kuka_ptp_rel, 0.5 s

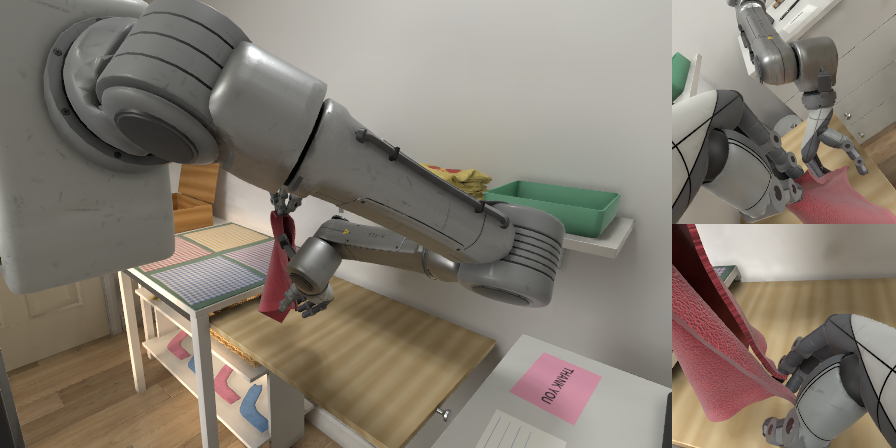R joints 52 41 -82 117 -160 50 -58, 438 44 869, -16 66 -74, 98 0 -21, 34, tips 14 25 134, 25 76 135, 6 76 135, -11 76 131. L joints 52 61 -49 140 81 -63 -4, 458 97 1080, 6 0 -100, -3 100 0, 0, tips 16 -35 134, 25 -51 135, 9 -53 136, -12 -52 132. Torso joints 817. Base. Camera -69 -563 1299, 70 66 -29, 69 -72 2

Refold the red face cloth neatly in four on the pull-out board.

R: PTP_REL {A1 0.71, A2 0.06, A3 0.24, A4 0.14, A5 0.89, A6 0.23, A7 -0.12}
R: GRIP(27.1)
R: SET_thumb({thumb_x 0.7, thumb_y 3.4, thumb_z 1.0})
R: SET_index({index_x 0.0, index_y -4.6, index_z 0.0})
R: SET_middle({middle_x 0.0, middle_y -4.6, middle_z 0.0})
R: SET_ring({ring_x 0.0, ring_y -4.6, ring_z 0.0})
L: GRIP(0.0)
